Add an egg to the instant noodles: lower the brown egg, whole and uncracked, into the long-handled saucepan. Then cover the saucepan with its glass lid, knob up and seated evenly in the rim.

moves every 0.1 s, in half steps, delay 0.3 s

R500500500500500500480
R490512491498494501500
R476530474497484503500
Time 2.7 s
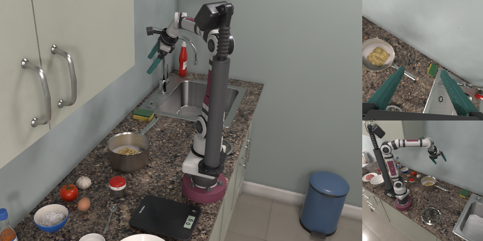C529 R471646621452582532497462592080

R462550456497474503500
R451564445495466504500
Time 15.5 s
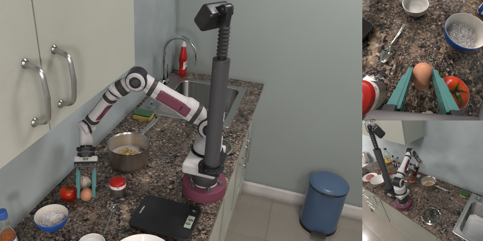C529 R423733517505582443400500491041

R525456566501538497500
R526462563499538498500
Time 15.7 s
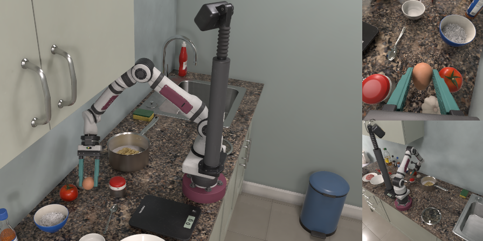C529 R424727522501582443400499497041

R525468561499538498500
R525472561501540497500
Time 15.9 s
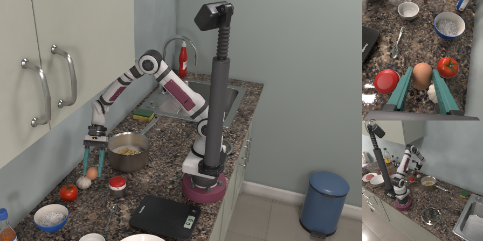C529 R426720531492582444401499513041

R527476560501540497500
R526478559502538499500
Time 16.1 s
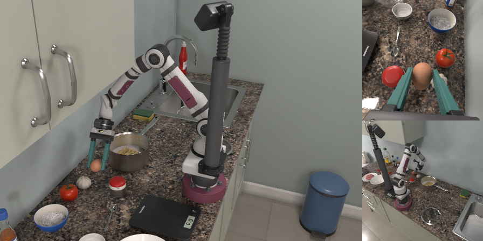C529 R429716537484582445404499527041

R526482559502538499500
R526484559501540497500
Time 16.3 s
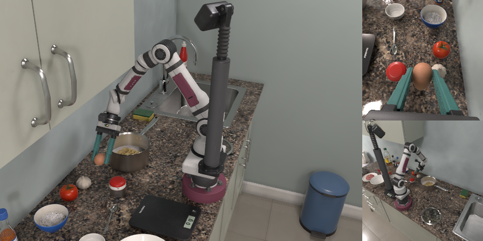C529 R431713543477582448408500540041

R527484560501540497500
R527486560501538497500
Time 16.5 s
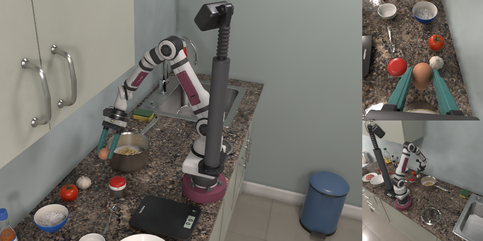C529 R434711549470582452415499552041

R528490562502538499500
R528492564500540500500
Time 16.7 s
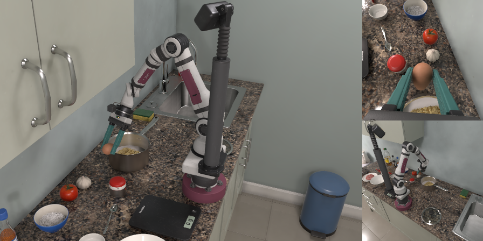C529 R437709555464582456423500564041

R530496568499540498500
R530498568501540497500
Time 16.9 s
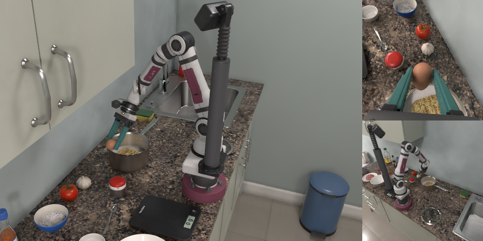C529 R440708562459583462432500573041

R530504568501538497500
R528510564502536499500
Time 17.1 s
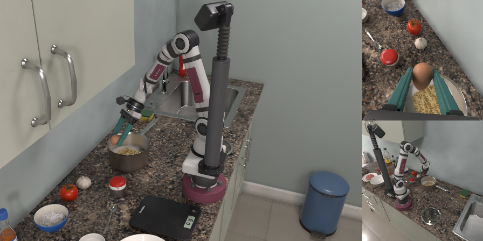C529 R442707566455582466440500580041

R524518551502530499500
R517522537502520499500
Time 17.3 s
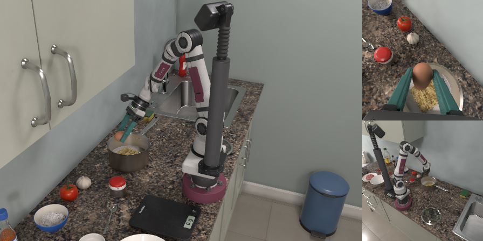C529 R446707575450583474455500589041

R509518520501510497500
hold
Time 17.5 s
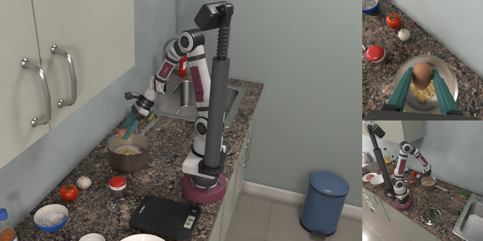C529 R448708580448583479463500593041

R501502502500502500500
hold
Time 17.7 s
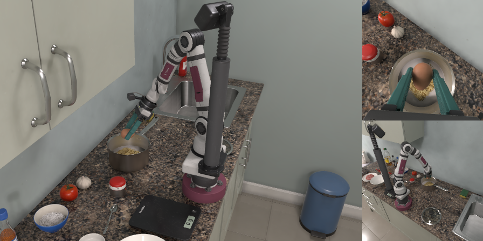C529 R450710584446583483471500596041

hold
R484520495
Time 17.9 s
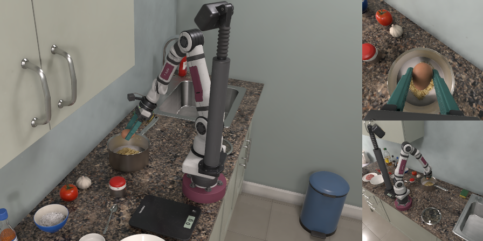C529 R450711585447583484472500596041

R469540490
R463554485
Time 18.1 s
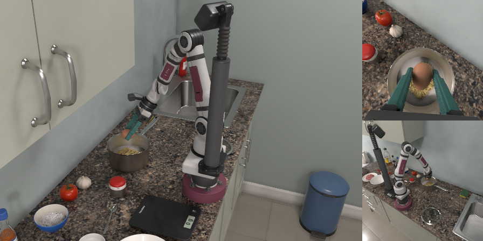C529 R450711585446583484473500596041

R470556487
R481556494
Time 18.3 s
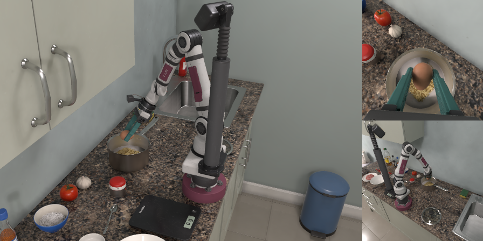C529 R448713584446583484473500596041

R493550498
R500544500
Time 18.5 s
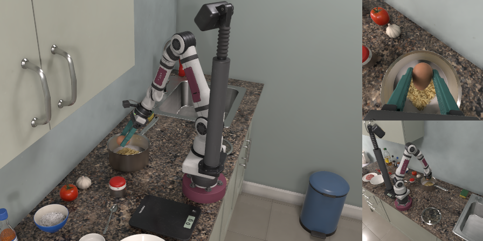C529 R444719583446583484473500596041

R500536500
R500526500
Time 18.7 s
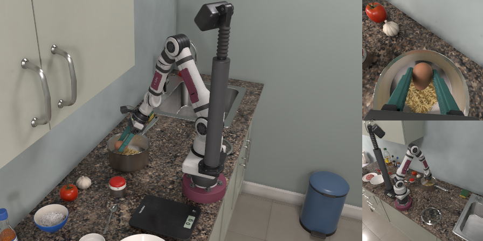C529 R443725582446583484472500596041

R500516500
R500508500
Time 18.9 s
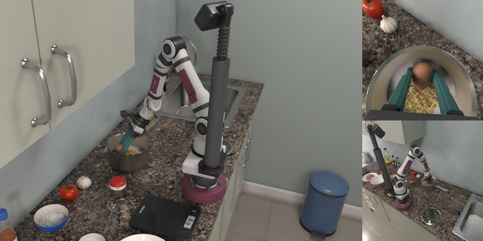C529 R443729582446583484472500596041

hold
R493500498
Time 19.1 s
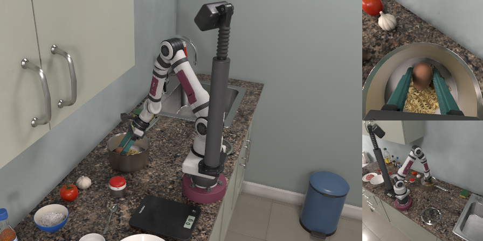C529 R443732582446583484473500596041

R488496496
R485496493
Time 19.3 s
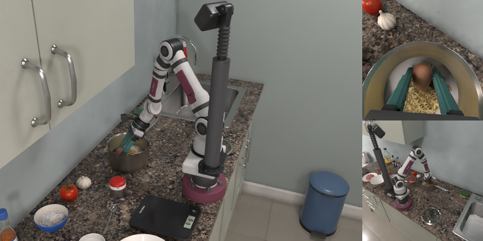C529 R443732582446583484472500596042

R483498493
R485498494
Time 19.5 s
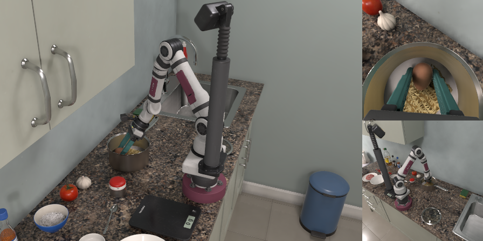C529 R442732582446583484473500596042

R490500497500500500508
R495500498
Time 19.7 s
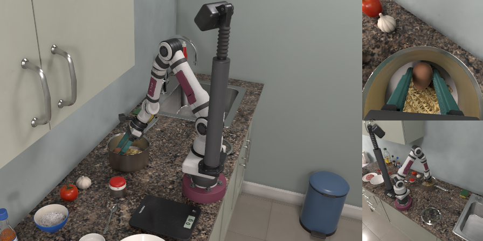C529 R440732581446583484473500596041

hold
hold
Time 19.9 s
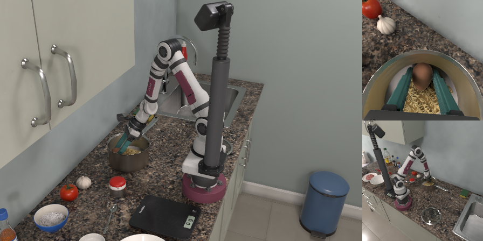C529 R439732581446583484473500596041

hold
hold
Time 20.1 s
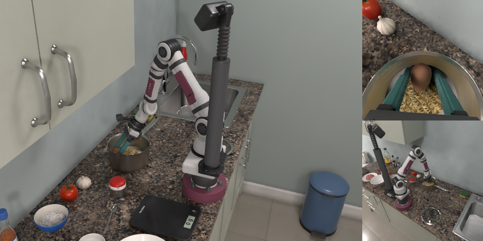C529 R439732581446583485473500596049

hold
hold
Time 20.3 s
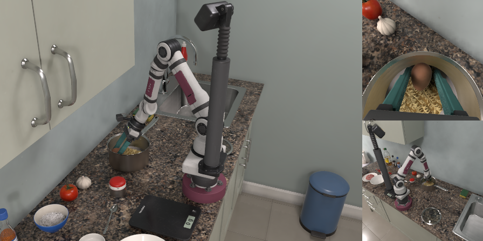C529 R439732581446583485473500596049

hold
hold
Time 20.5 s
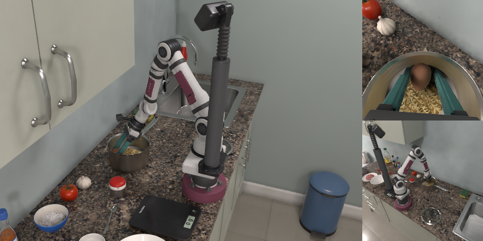C529 R439732581446583485473500596049

R510476503
R520450508500502500500
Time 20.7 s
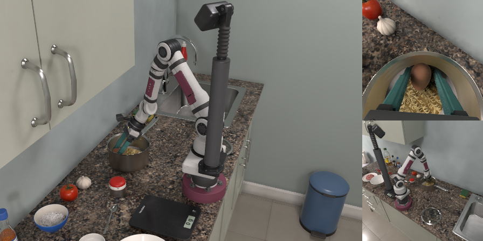C529 R439732581446583485473500596049

R541432520500506500500
R559428530500512500514
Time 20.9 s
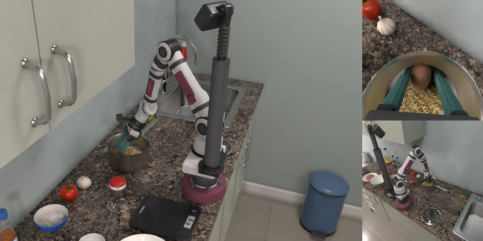C529 R439731581446583484473500596049

R578438543500516500500
R591456549499520498500
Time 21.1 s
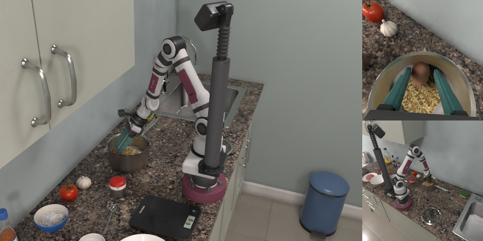C529 R441725582446583485474500596049

R599474553499524498500
R601484554499526498500
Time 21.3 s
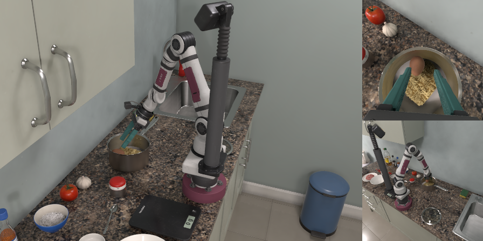C529 R446719584445583487477500597049

R603490553501528497500
R605494553501530497500
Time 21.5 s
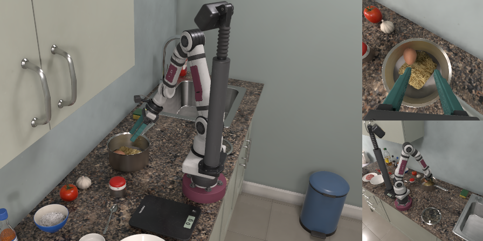C529 R458713591444582492486500599049

R608496550499532498500
R609498545499532498500
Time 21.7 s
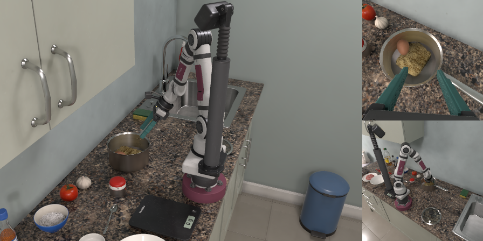C529 R465712595443582495493500600063

R610500543501534497500
R613502539501536497500
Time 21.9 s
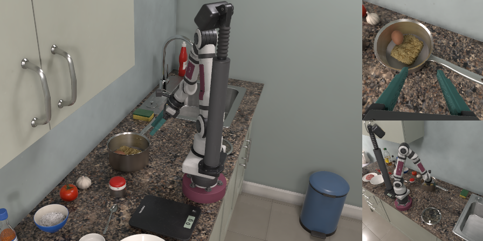C529 R476711600443582502503500600063

R614502535501536497500
R615504532501538497500
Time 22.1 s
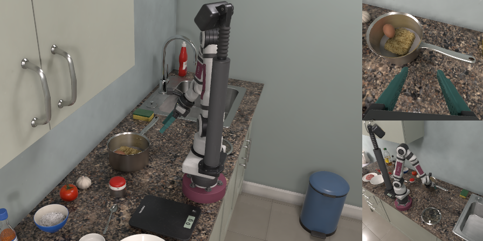C529 R490711606444582509517501599063

R613504527499540498500
R610502519499540498500
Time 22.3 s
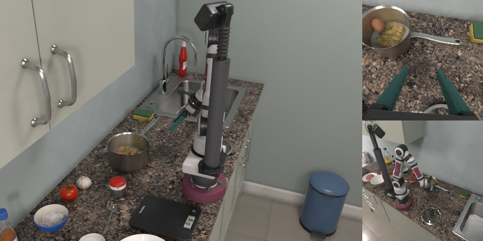C529 R501711610445582516529501596063

R608502512499540498500
R604506507502540499500
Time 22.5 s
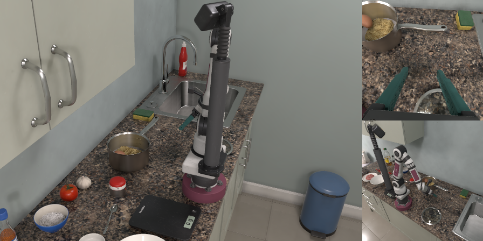C529 R513711613447582524542500591063

R596510503502540499500
R587514502502538499500
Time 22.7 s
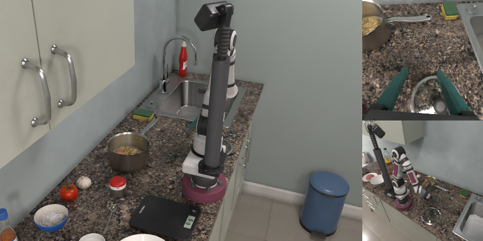C529 R524711615451581531554501584063

R569522504499530498500
R548530505499520498500
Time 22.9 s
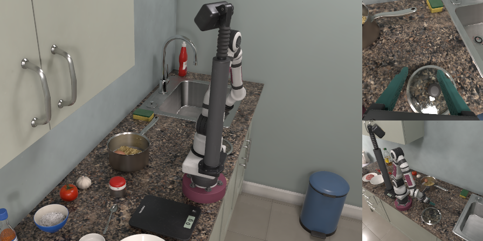C529 R534712615455581538565501576063

R522522503499510498500
R509510501
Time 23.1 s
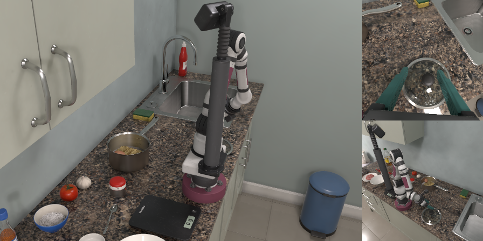C529 R542713615460580544574501567063

hold
hold
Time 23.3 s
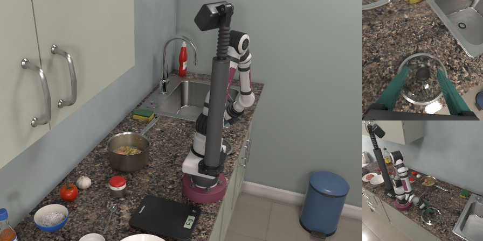C529 R546716616462581545578501563063

R498522505
R494546508
